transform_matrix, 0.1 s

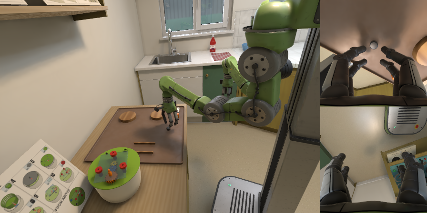R 251 -385 34, 0 0 -100, 0 100 0, 126, tips 18 -74 147, 18 74 147, -18 74 147, -18 -74 147. L 504 65 50, 0 0 -100, 82 -57 0, 33, tips 18 25 147, 18 -25 147, -18 -24 147, -18 24 147. Base. Camera 101 813 647, 45 -74 -49, -88 -46 -12
right matrix: -1.000 0.000 -0.001 0.251 0.000 1.000 0.001 -0.385 0.001 0.001 -1.000 0.034; gripper: 0.126; thumb: 0.018 -0.074 0.147; index: 0.018 0.074 0.147; middle: -0.018 0.074 0.147; ring: -0.018 -0.074 0.147
left matrix: 0.571 0.821 0.001 0.504 0.821 -0.571 0.003 0.065 0.003 -0.001 -1.000 0.050; gripper: 0.033; thumb: 0.018 0.025 0.147; index: 0.018 -0.025 0.147; middle: -0.018 -0.024 0.147; ring: -0.018 0.024 0.147
base: 0.000 0.000 0.000

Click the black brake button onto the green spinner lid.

left matrix: 0.571 0.821 0.001 0.503 0.821 -0.571 0.003 0.065 0.003 -0.001 -1.000 0.045; thumb: 0.018 0.024 0.147
